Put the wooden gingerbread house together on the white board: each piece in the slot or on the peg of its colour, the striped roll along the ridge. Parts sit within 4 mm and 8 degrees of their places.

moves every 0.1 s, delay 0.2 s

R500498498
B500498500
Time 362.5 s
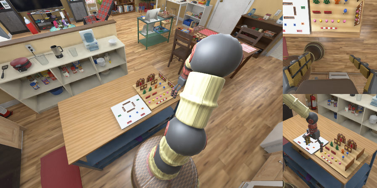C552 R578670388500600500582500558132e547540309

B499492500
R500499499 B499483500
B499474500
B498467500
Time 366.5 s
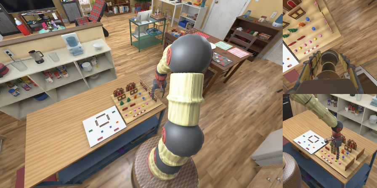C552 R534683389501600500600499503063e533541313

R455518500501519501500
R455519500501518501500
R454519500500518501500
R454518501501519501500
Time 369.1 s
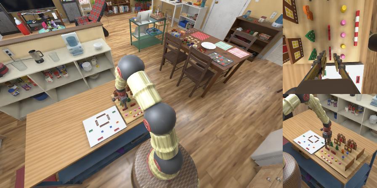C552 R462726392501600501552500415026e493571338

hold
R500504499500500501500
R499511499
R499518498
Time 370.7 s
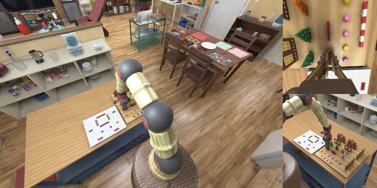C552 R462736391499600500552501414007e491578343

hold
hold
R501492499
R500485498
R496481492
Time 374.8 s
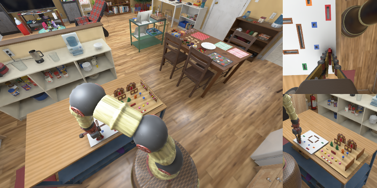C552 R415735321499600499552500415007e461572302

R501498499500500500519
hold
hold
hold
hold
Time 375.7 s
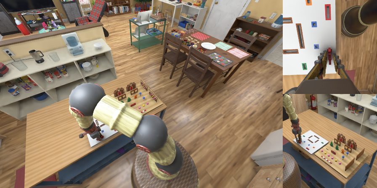C552 R415735321499600500552500415026e461572302

hold
R501491500
R502483500
R503478501
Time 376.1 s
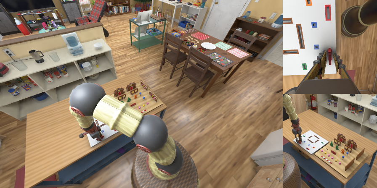C552 R416734321499600499552500415026e461572302

R505478504
R512480515
R521484526
R529489535
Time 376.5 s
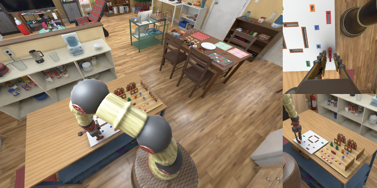C552 R417726322499600500552500415026e465567301

R533491540
R535493541
R534494542
R534496542501500500500
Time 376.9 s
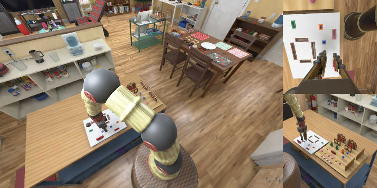C552 R429722337499600499552500415026e473563307

R534497542
R534497542
R534497542
R534498543
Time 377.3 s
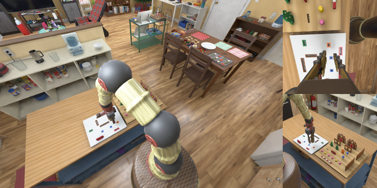C552 R444721357498600499552500415026e484562319

R535498543
R535499542
R534499542
R534501542
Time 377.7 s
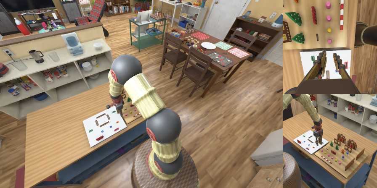C552 R457721373498600499552500415026e490563326

R534501542
R533503540
R530504537502500499500
R525506530
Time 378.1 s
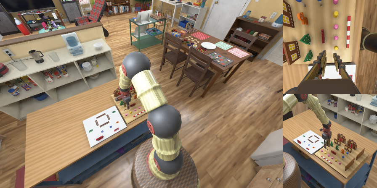C552 R471721390498600499552500415026e498566335

R519507523
R511508514
R505508507
R501505501
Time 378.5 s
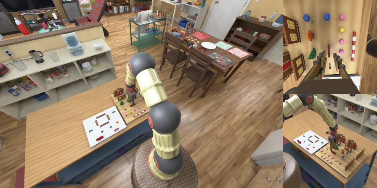C552 R480725402499600500552501415026e504571343

hold
hold
hold
hold
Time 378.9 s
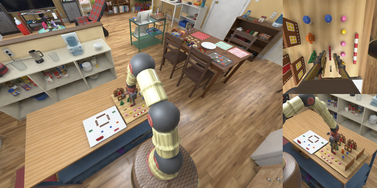C552 R481727403499600500552501415026e504573345

hold
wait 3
R500503499
R500509499
R500515498
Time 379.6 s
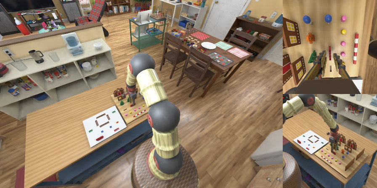C552 R481727403499600501552501415026e504573345

R500517499500500500486
R500514499
R500509499
R500503499
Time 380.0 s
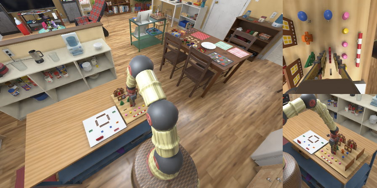C552 R481735403499600500552500415026e503578348

hold
hold
R500498499500500500488
hold
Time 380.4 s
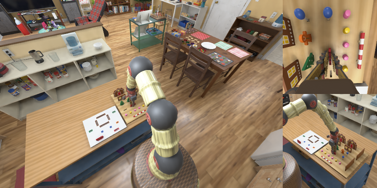C552 R481736403499600500552501415012e502579348

hold
hold
hold
hold
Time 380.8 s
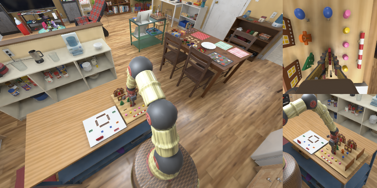C552 R481736403499600500552501415007e502579348

hold
hold
R501490499
R500482497
R495474487
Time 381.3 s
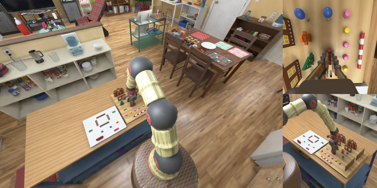C552 R481736403499600500552501415007e502579348

R488473475
R481477463
R476485454
R474492450
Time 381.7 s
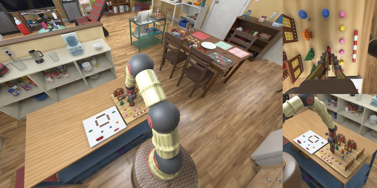C552 R478727398499600501552501415007e502571342

R474495449
R474497449
R474499449
R475501449
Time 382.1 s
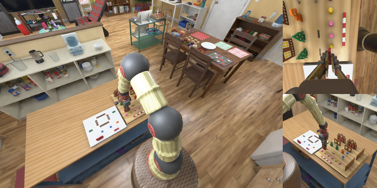C552 R468723379500600501552501415007e496564331

R475502449498500501500
R476503452
R478506455
R481508463
